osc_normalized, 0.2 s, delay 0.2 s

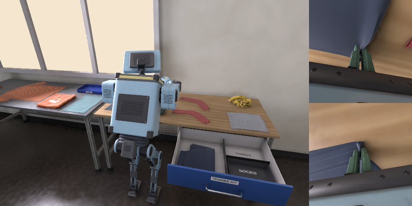R 675 -15 200, 32 0 -95, 0 -100 0, 6. L 270 -132 198, -29 1 -96, 0 -100 -1, 6. Base. Camera -1187 -467 1031, 87 24 -44, 26 -97 -3

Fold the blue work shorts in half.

[0.000, 0.008, 0.026, 0.000, 0.000, 0.000, 0.90, 0.002, 0.028, 0.063, -0.020, 0.007, -0.002, 0.87, 0.000, 0.000, 0.000]
